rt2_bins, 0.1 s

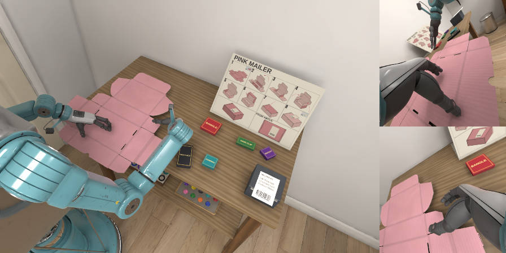R 546 -216 83, 9 89 -45, 78 -34 -52, 67, tips 15 5 125, 21 88 126, 4 88 126. L 388 26 19, 15 -18 -97, -62 75 -24, 96, tips 15 12 123, 21 -106 124, 4 -106 125. Base. Camera -13 -574 841, 60 24 -76, 46 -88 8

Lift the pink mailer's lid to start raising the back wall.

0 132 129 124 139 137 124 75 128 128 128 128 128 128 128 128 128 128 128 128 128 128 128 0 128 128 128 128 128 128 128 128 128 128 128 128
